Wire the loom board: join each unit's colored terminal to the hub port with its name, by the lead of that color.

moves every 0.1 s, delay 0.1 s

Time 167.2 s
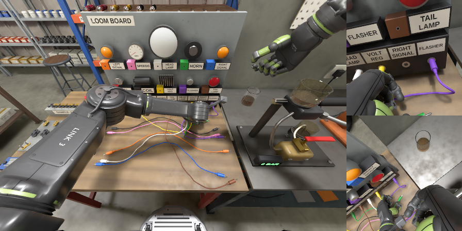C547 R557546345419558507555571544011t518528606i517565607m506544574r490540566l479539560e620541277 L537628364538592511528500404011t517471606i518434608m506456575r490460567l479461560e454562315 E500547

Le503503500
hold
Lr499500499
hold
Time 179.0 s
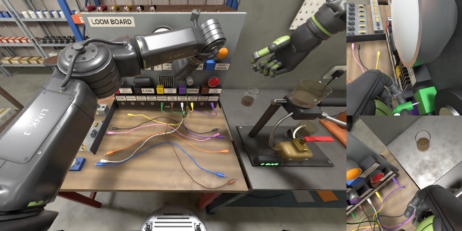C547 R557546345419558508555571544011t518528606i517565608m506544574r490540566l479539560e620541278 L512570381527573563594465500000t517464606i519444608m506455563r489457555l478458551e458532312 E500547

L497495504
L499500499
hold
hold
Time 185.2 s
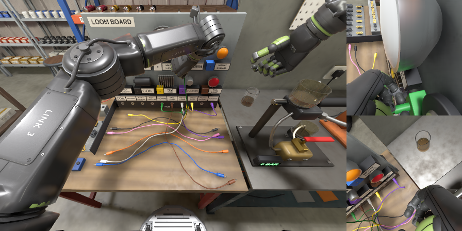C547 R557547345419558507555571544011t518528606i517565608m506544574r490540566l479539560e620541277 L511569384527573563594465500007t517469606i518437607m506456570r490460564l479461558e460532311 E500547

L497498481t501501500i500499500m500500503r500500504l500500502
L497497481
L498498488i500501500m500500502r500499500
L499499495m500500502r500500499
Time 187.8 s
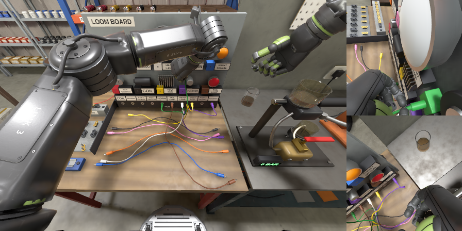C547 R557546345419558507555571544011t518528606i517565608m506544574r490540566l479539560e621541277 L511568378527573563594465500000t517462606i519445608m506457573r490460565l478461559e457531312 E500547

L498499508
L497499509
L498500510i500500501
L498500511
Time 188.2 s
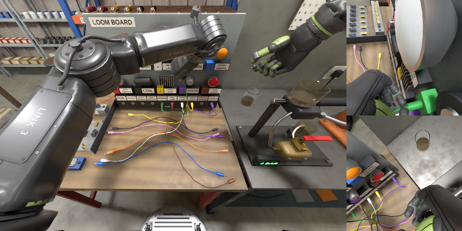C547 R557546345419558508555571544011t518528606i517565608m506544574r490540566l479539560e620541279 L511568381527573563594465500000t517461606i519444607m506457574r490460566l478461559e458531313 E500547

L497500512t501499500i500501501
Lt501497498i500503499m500500498r500500498l501500499
Lt502495497i501506498m500500497r500500497l501500497
Lt502494497m500500497
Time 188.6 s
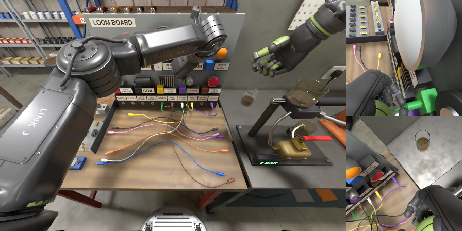C547 R557546346419558508555571544011t518528606i517565608m506544574r490540566l479539560e620541279 L512568381527573563594465500000t517461605i519443606m506456572r491460564l479461558e459531314 E500547

Lt502493497i502508498m500500497r500500497l501500497
Lt502492496i502509497m500500497r500500497
Ll500500498
L496499508t501495497i500506498r499500500l500500499
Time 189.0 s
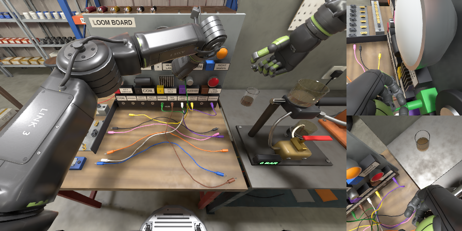C547 R557546346419558508555571544011t518528606i517565608m506544574r490540566l479539560e620541279 L512568381527573563594465500000t517460605i520443606m506456569r491460561l479461555e459531314 E500547

L496499503t500502500i499499500m500500503r500500502l500500502
L497499502t500509502i498493501m500500505r500499504l500500503
L497499501t501510503i499491502m500500502
Lt501511503i498490503m500500502r500500502l500500502
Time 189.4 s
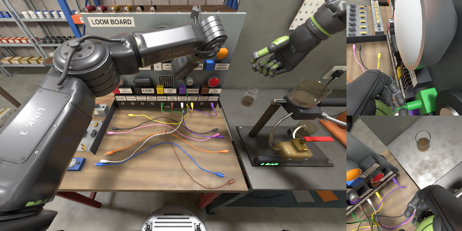C547 R557547345419558507555571544011t518528606i517565608m506544574r490540566l479539560e620541278 L511568380527572563594465500004t517467607i518439606m507457572r491460564l479461557e457531312 E500547

Lt501505500m500500502r499500502l500500502
Lt500501499i500499500
Li500501500r500500501l500500501
hold
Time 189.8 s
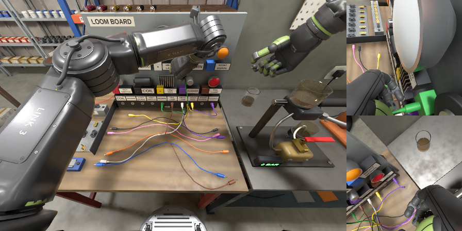C547 R557546345419558507555571544011t518528606i517565608m506544574r490540566l479539560e621541277 L511568380527573563594465500011t518472607i517434608m507457574r490460566l479461559e457531312 E500547

Li500501500
hold
hold
L499499498
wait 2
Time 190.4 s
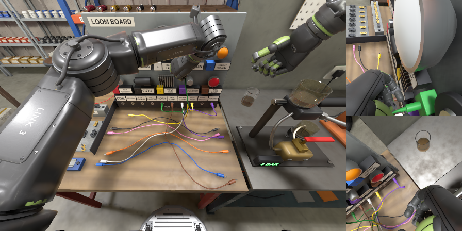C547 R557546345419558507555571544011t518528606i517565608m506544574r490540566l479539560e620541277 L511568379527573563594465500011t518471607i517435608m507457574r490460566l478461559e457531312 E500547

hold
L497497491t499509501i499491500
L496494483t498515506i498480510
L495490475t497518513i498479514
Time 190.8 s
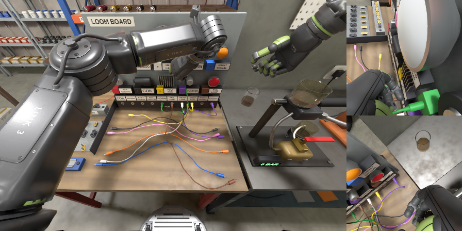C547 R557546345419558507555571544011t518528606i517565608m506544574r490540566l479539560e620541277 L510567375527573563594465500029t516482611i516420615m507457574r490460566l479461559e455530312 E500547

L494487469500501500500t497515513
L490486465498504502500t499509507e482481495
L485488466495508504500t498502502i500500501e478473491
L477497475493511506500t499500500e472477491
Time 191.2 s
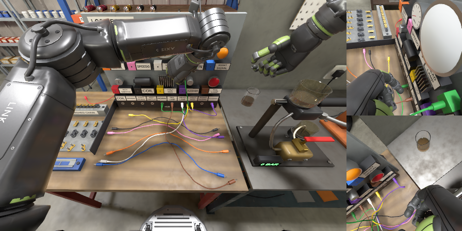C547 R557546345419558507555571544011t518528606i517565608m506544574r490540566l479539560e620541277 L507563362529575560595468495044t514494621i515412622m507457574r490460566l479461559e446522310 E500547

L469508487492513506500t501501500e467491495
L463519498492513506500e463505499
L460527506492512506500
L460531512493511505500
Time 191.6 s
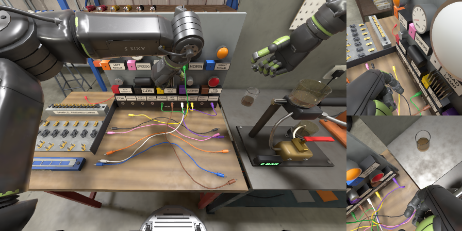C547 R557546345419558507555571544011t518528606i517565608m506544574r490540566l479539560e621541277 L490572361531585543595475480045t515494621i515412622m507457574r490460566l479461559e431522309 E500547

L462533513495509505500
L464535514496508504500
L466536514496508504500
L467536514496507504500t499500500
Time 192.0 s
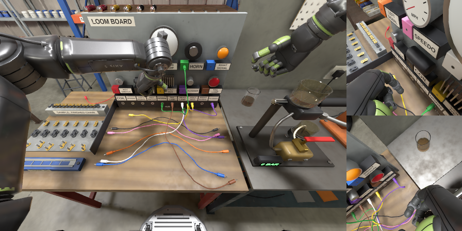C547 R557546345419558507555571544011t518528606i517565608m506544574r490540566l479539560e621541277 L477586366531589534593479470045t515494621i515412622m507457574r490460566l479461559e418530308 E500547

L467538514496507504500e481525500
L469540513496506503500
L472541512497505502500
L476541509
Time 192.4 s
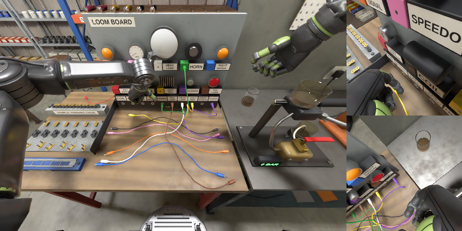C547 R557547345419558507555571544011t518528606i517565608m506544574r490540566l479539560e621541277 L464604372530592525591481463045t514494621i515412622m507457574r490460566l479461559e411540308 E500547

L480539506
L486535503
L492529501
L496523500
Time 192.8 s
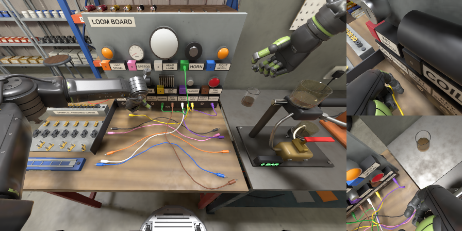C547 R557547345419558507555571544011t518528606i517565608m506544574r490540566l479539560e621541277 L458620374530592525591481462045t514494621i515412622m507457574r490460566l479461559e409548308 E500547

L498516499
L499508499
hold
hold
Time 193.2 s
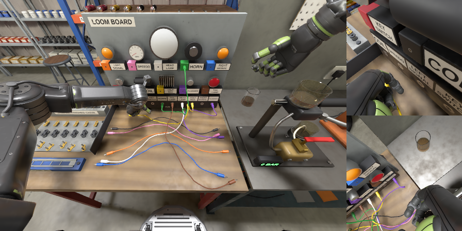C547 R557547345419558507555571544011t518528606i517565608m506544574r490540566l479539560e621541277 L458625374529592525591481462045t514494621i515412622m507457574r490460566l479461559e409551308 E500547

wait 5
L499501500
L499503500
L500504499
L500505499
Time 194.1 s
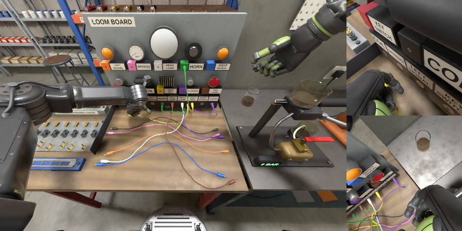C547 R557547345419558507555571544011t518528606i517565608m506544574r490540566l479539560e621541277 L458626374529592525591481462045t514494621i515412622m507457574r490460566l479461559e409552308 E500547

L499506499
L499505499
L499505498
L499505498
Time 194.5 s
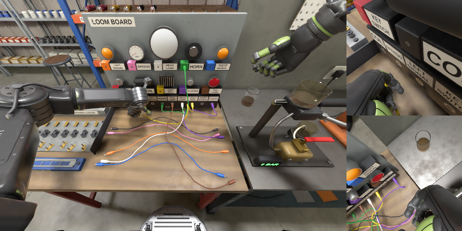C547 R557547345419558507555571544011t518528606i517565608m506544574r490540566l479539560e621541277 L458628374529592525591481462045t514494621i515412622m507457574r490460566l479461559e410553308 E500547

L497503494
L494500490
L492500488
L492499488
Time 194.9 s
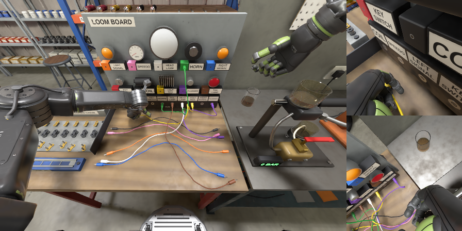C547 R557547345419558507555571544011t518528606i517565608m506544574r490540566l479539560e621541277 L456629372529592525591482462045t514494621i515412622m507457574r490460566l479461559e407553307 E500547

L492499488
L492500488
L492500488i499499500
L491500487
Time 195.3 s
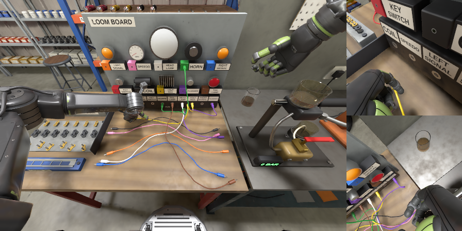C547 R557547345419558507555571544011t518528606i517565608m506544574r490540566l479539560e621541277 L454629367530592525591481462045t514494621i515413622m507457574r490460566l479461559e403553305 E500547

L491500487
L491500487
L491500487
L491500487
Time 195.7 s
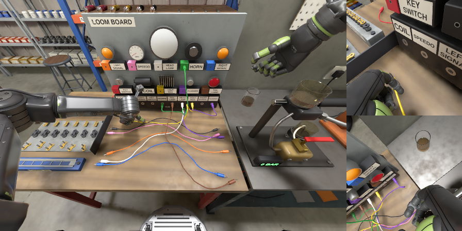C547 R557547345419558507555571544011t518528606i517565608m506544574r490540566l479539560e621541277 L450629362529592525591482462045t514494621i515413622m507457574r490460566l479461559e398552302 E500547

L492500487i499498500
L491500487
L491500487e493497494
L492500488
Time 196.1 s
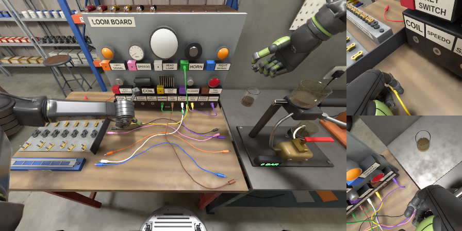C547 R557546345419558507555571544011t518528606i517565608m506544574r490540566l479539560e621541277 L446629356529592525591482462045t514494621i515412622m507457574r490460566l479461559e394551299 E500547

L495500492
hold
L499500499
hold
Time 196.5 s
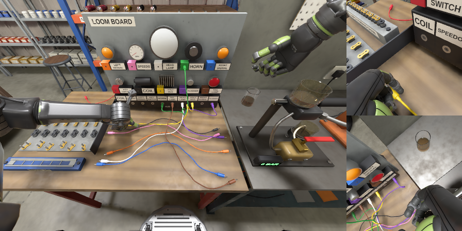C547 R557546345419558507555571544011t518528606i517565608m506544574r490540566l479539560e621541277 L445629354529592525591481462045t514494621i515412622m507457574r490460566l479461559e393551298 E500547

L499500499500500500500t501498498i500503494
L499497500t501490491i501512486
L500493501t502488486i502512487
L500491501t501490488i501510492
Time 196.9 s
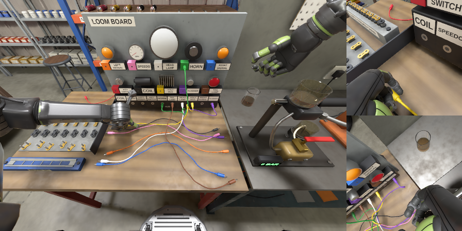C547 R557546345419558507555571544011t518528606i517565608m506544574r490540566l479539560e621541277 L445629354529592525591482462033t515487616i515422612m507457574r490460566l479461559e393550297 E500547

L499492501500499500500t501492494i501508498
L497496503501495502500t501491498
L495500504501490503500t501492500i500505500
L494502504501488504500t500498500i500501500
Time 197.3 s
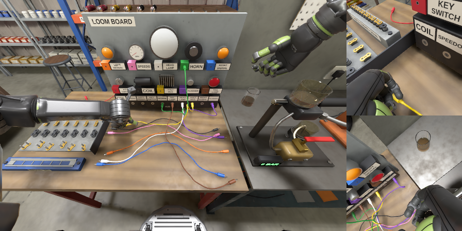C547 R557546345419558507555571544011t518528606i517565608m506544574r490540566l479539560e621541277 L444627356526593527593483466017t517476606i517431608m507457574r490460566l479461559e395550299 E500547

L493502504502487504500t500499498i501507497m500500498r500500498l500500499
L493502504502487504500t501500500i500502500m499500500r499500500l500500501
L493502504502488504500t501498500m500500501
L493501504502488504500t501495499i501504499m500500499r500500499l501500500
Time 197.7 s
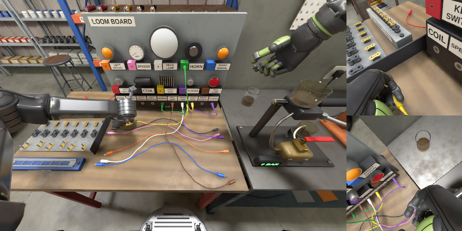C547 R557546345419558507555571544011t518528606i517565608m506544574r490540566l479539560e621541277 L441628358515593533598490485012t517473606i518435607m506457573r490460565l478461559e399552302 E500547

L493501504501487504500t500499500i500500501m500500501r501500500l501500500
L493502504501487504500i500499501
L493502504502488504500m500500501r500500501
L493502504502488503500
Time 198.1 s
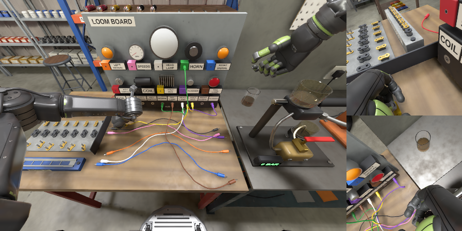C547 R557546345419558507555571544011t518528606i517565608m506544574r490540566l479539560e621541277 L437629360503593537600496503010t518471606i518435608m506457574r491460566l479461560e404554306 E500547

L493502504502488503500
L496501502501493502500
L498500500500498501500
hold
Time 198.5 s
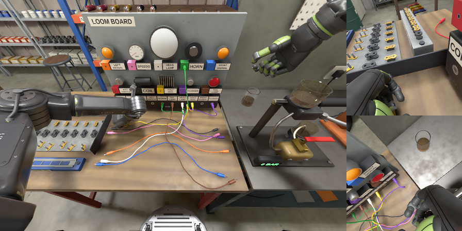C547 R557546345419558507555571544011t518528606i517565608m506544574r490540566l479539560e621541277 L435630362494592539599499516011t518472606i518435608m506457574r490460566l479461560e407555307 E500547

hold
hold
L499491499t499506500i499494499
L499483498500499500500t497515505i497483506
L499478494499496500500t497517512i498481513
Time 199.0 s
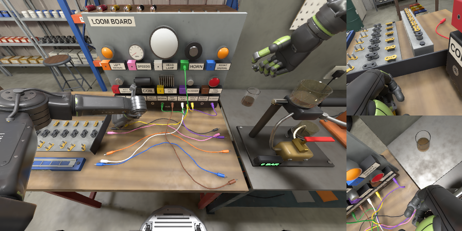C547 R557546345419558507555571544011t518528606i517565608m506544574r490540566l479539560e621541277 L435626362494592539599500517021t516478608i516427610m506457574r490460566l479461560e407554307 E500547

L499475491499492500500t498516514e502487501
L498473487498487501500t498509509i500495506e506478502
L498472482498484501500t500504503i500497502e510473503
L497474477497482501500t499500500e509472501
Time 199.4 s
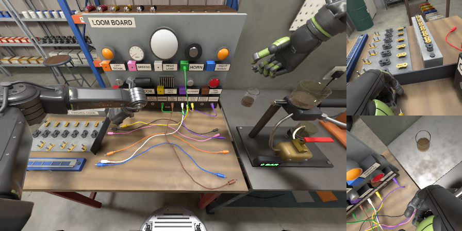C547 R557547345419558507555571544011t518528606i517565608m506544574r490540566l479539560e621541277 L434617358488593536595501530043t514494621i515414621m506457574r490460566l479461560e409545307 E500547

L496474474497482501500t500501500e508470499
L495477471497482501500t501501500e506472497
L495481469497482501500e505475496
L495484468497482501500e503479495
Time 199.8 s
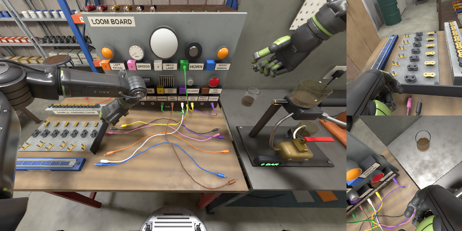C547 R557546345419558507555571544011t518528606i517565608m506544574r490540566l479539560e621541277 L432607346478593528584504554045t514494621i515412622m506457574r490460566l479461560e410533306 E500547

L495487468497481501500e498487495
L494491467497481501500
L494493467497481501500
L494497468496482501500
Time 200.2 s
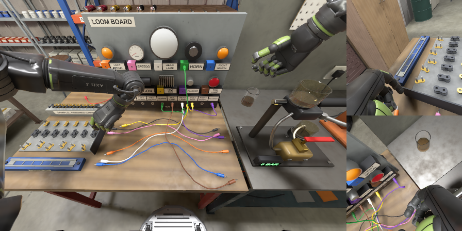C547 R557546345419558507555571544011t518528606i517565608m506544574r490540566l479539560e621541277 L430602332470594517566508575045t515494621i515412622m506457574r490460566l479461560e407529303 E500547

L494499470497482501500
L495502471497482501500
L495505473497481501500
L495508475497482501500
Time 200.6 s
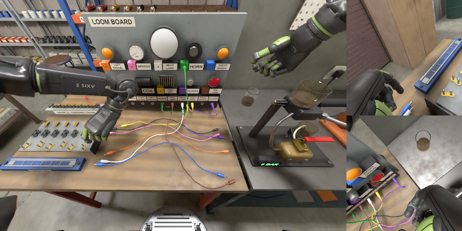C547 R557547345419558507555571544011t518528606i517565608m506544574r490540566l479539560e621541277 L428602319465594504543512590045t515494621i515412622m506457574r490460566l479461560e402531301 E500547

L496510477497482501500
L496512480497482501500
L497515482497482501500e491508496
L497520483498485500500e491513497
